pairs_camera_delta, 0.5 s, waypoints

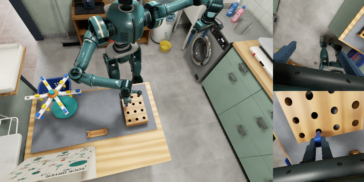R -72 72 1023, -7 49 87, 21 86 -47, 15. L 380 -332 915, -7 48 87, -87 40 -29, 110. Base. Camera 1070, 7 -49 -87

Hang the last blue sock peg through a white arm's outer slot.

R: position x=-95 y=-44 z=-91 rotation rx=-1.0 ry=+12.2 rz=+27.7 grip=-15 | L: position x=+0 y=+0 z=+0 | base forward=+0 left=+0 turn_left=+0.0
